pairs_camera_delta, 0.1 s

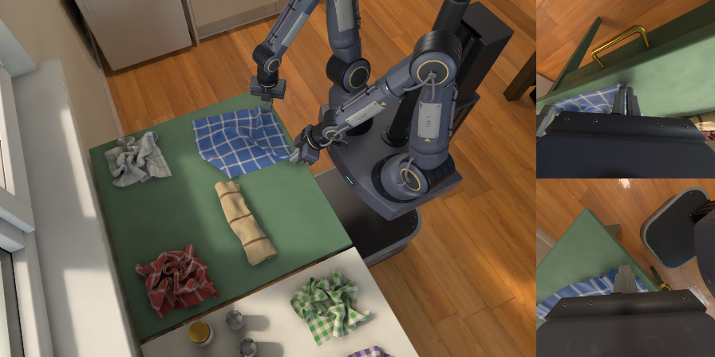R 3 -252 1326, 3 48 88, 98 16 -12, 0. L 84 -67 1222, -44 36 82, -15 87 -47, 3. Base. Camera 1867, -3 -48 -88

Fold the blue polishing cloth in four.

R: position x=+0 y=+2 z=+4 rotation rx=+0.0 ry=+0.0 rz=+0.0 | L: position x=+0 y=+0 z=+0 grip=+2
